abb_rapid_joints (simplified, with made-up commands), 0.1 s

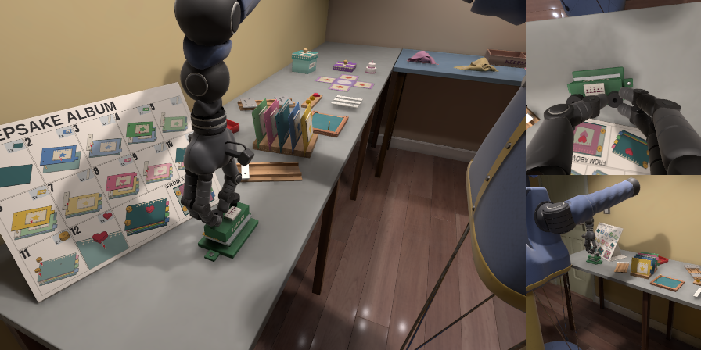R joints 105 9 -109 112 -69 8 110, 607 116 94, 0 0 -100, 15 99 0, 16, tips 0 -20 176, 15 18 177, -15 18 178. Torso joints 661. Base. Camera 303 552 509, 36 -77 -54, -90 -43 1
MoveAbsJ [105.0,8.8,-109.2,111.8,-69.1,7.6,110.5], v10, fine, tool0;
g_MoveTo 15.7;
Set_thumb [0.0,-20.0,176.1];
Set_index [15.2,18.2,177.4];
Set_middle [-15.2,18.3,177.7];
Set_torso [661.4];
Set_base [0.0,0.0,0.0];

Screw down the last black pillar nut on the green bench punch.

MoveAbsJ [103.4,8.9,-107.4,111.4,-71.5,7.1,135.2], v80, fine, tool0;
g_MoveTo 0.2;
Set_thumb [0.0,-11.8,173.2];
Set_index [15.2,14.3,176.2];
Set_middle [-15.2,12.2,175.7];
